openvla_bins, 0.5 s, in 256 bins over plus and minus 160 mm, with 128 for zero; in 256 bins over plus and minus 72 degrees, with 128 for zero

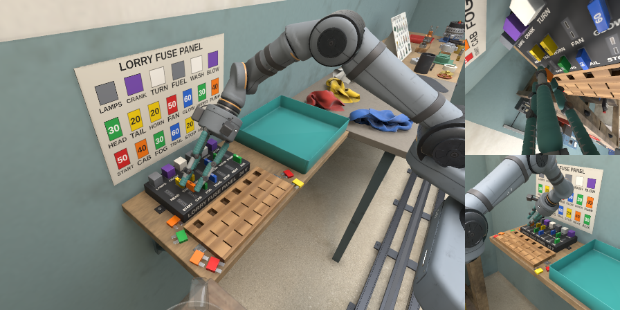R -109 68 657, -46 89 2, 44 21 87, 34. Base. Camera 542, 3 -79 -61

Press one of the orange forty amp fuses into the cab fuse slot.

129 130 130 128 128 128 51 128 128 128
